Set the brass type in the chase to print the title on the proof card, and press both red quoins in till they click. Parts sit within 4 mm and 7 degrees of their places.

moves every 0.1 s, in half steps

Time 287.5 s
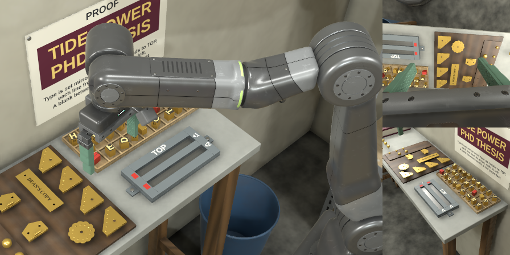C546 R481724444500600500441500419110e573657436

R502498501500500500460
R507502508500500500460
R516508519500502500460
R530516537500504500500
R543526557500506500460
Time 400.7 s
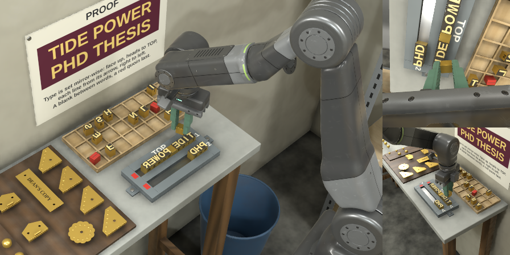C546 R516776509500600501412500547020e571660461

R523510422499554502500
R517508448499538502500
R509506472500520500500
hold
R501500498500502500500
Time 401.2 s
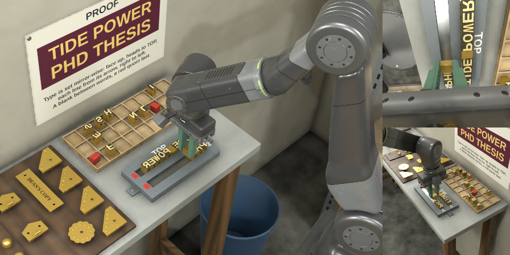C546 R520778496500600500430500571020e575658455

hold
hold
R503508500
R502522501
R502528501
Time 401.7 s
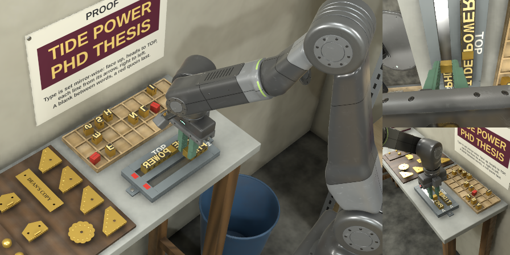C546 R520781496500600500430500571020e573658456

R500524500
R503516500
R505510504
R506506505
hold
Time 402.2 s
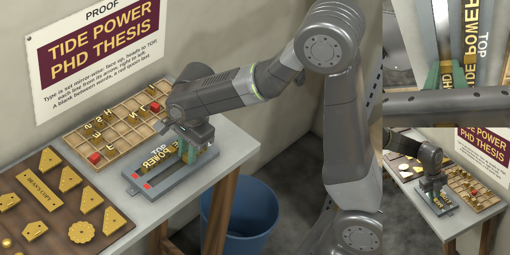C546 R520785497500600500430500571020e570660457

hold
R503498500500500500500
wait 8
R503498500500500500510
R503498500500500500504
hold
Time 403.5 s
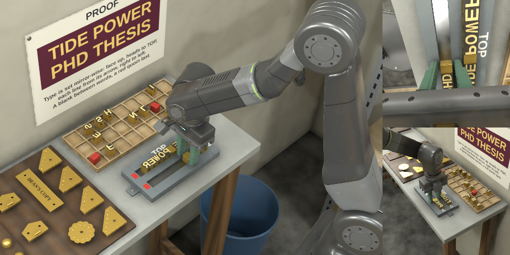C546 R520785497500600500430500571029e571659457

hold
hold
hold
R500494500
R502480501
R503470502500496500500
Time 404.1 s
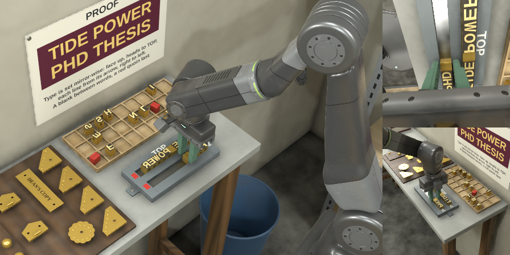C546 R520783497500600500430500571024e572659457

R501472506500486500500
R497482510500472500500
R496486519500450500500
R492490527500432500500
R491494533500418500500
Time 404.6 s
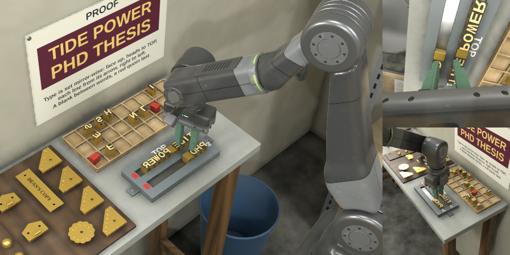C546 R519778502500600500407500536024e573659458

R491498536500412500500
R490498537500408500500
R490498537500408500500
R489500534500408500500
R489500534502408501500
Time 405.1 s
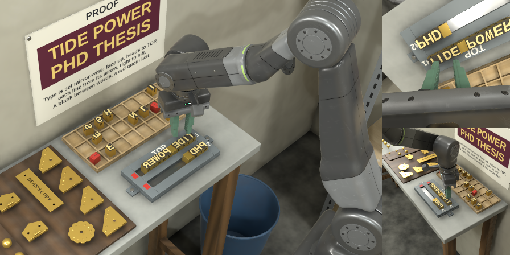C546 R516779512500600500411500454024e569661463

R489498534502406501500
R491498536500406500500
R491500536500408500500
R491498536500408500500
R491498536502408501500
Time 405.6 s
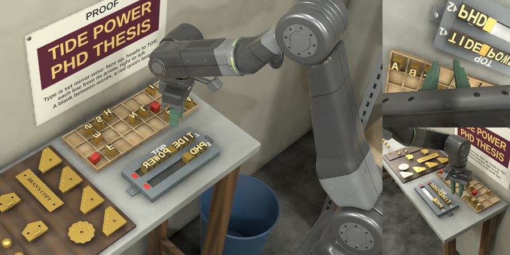C546 R513778522500600500477500403024e566664468

R490498537502408501500
R489500534500408500500
R489500534500410500500
R492504531500416500500
R492508527502428501500
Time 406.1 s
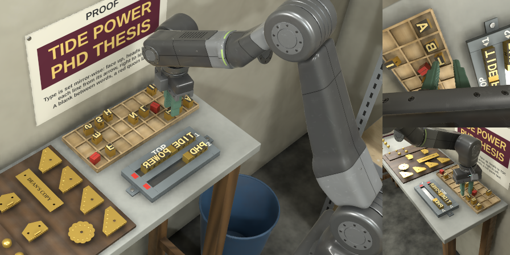C546 R510779531500600499554499416024e562668474

R494508518502448501500
R497504510500468500500
R501500506500486500500
R502498501
R501498498
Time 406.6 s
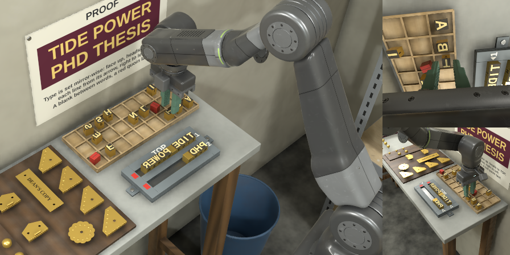C546 R509780533500600500570500429024e561670476

hold
hold
R501512498
R502522497
R502524497
R503518500
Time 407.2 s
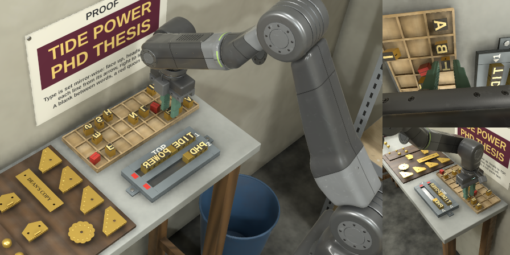C546 R509784533500600500570500428024e559671477

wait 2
R501498498
hold
R501498498500500500476
R501498498
hold
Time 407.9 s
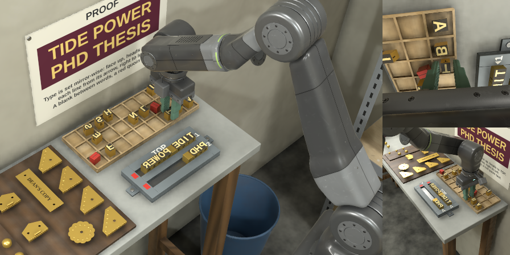C546 R509785533500600500570500428022e559671477

hold
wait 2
R501496498
R501476498
R502458497
R503458490500510500500
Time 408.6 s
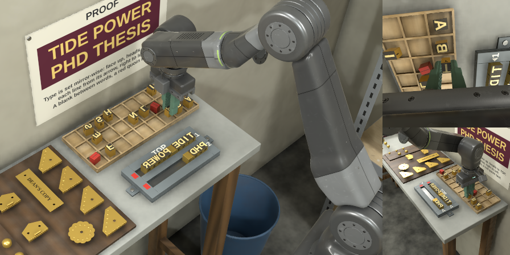C546 R509781533500600500570500428015e560670476

R504472478500522500500
R506482462500540500500
R508486446500558500500
R509490432500570500500
R511496426500576500500
